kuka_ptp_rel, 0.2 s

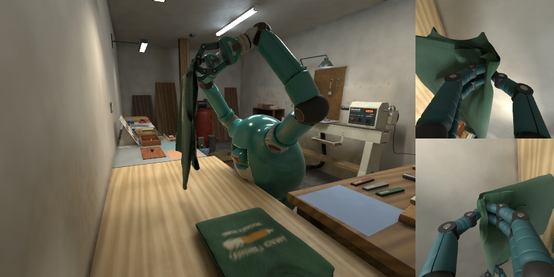R joints 168 37 -66 84 -104 111 87, 440 38 564, 89 -6 -45, -43 17 -88, 4, tips 0 -12 145, 12 9 145, -12 9 146. L joints 150 92 -55 99 -88 91 35, 487 289 565, 88 -18 -45, 44 -8 89, 3, tips 0 15 146, 12 -4 146, -12 -5 145. Torso joints 386. Base. Camera 712 940 474, -36 -91 -21, -93 37 0

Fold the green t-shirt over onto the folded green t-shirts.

R: PTP_REL {A1 1.29, A2 -4.79, A3 -0.93, A4 -5.10, A5 -1.10, A6 -0.37, A7 0.30}
R: GRIP(0.0)
L: PTP_REL {A1 -1.74, A2 2.98, A3 0.91, A4 -2.01, A5 1.72, A6 -1.55, A7 -5.11}
L: GRIP(0.0)
